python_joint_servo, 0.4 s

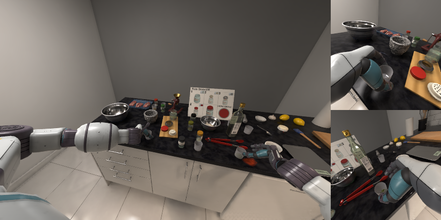R joints 43 60 -47 112 19 -48 115, 734 -282 1004, 48 56 -68, 77 -64 1, 73, tips 21 11 153, 30 105 155, 6 104 155. L joints 66 70 -82 114 13 -62 143, 688 394 952, 54 -30 -79, -49 -87 -1, 62, tips 22 -17 154, 30 -99 155, 6 -100 155. Torso joints 552. Base. Camera 134 33 1556, 80 31 -51, 37 -93 0
right.servo_j([0.744, 1.041, -0.814, 1.953, 0.332, -0.838, 2.015])
right.gripper.move(0.073)
right.move_thumb(0.021, 0.011, 0.153)
right.move_index(0.030, 0.105, 0.155)
right.move_middle(0.006, 0.104, 0.155)
left.servo_j([1.160, 1.217, -1.438, 1.987, 0.234, -1.086, 2.495])
left.gripper.move(0.062)
left.move_thumb(0.022, -0.017, 0.154)
left.move_index(0.030, -0.099, 0.155)
left.move_middle(0.006, -0.100, 0.155)
torso.move(0.552)
base.move(0.000, 0.000, 0.000)

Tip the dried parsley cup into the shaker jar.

right.servo_j([0.741, 0.938, -0.842, 1.874, 0.243, -0.831, 2.025])
right.move_middle(0.006, 0.105, 0.155)
left.servo_j([1.163, 1.220, -1.436, 1.991, 0.234, -1.086, 2.495])
left.gripper.move(0.063)
left.move_thumb(0.022, -0.016, 0.154)
left.move_middle(0.006, -0.099, 0.155)
torso.move(0.551)
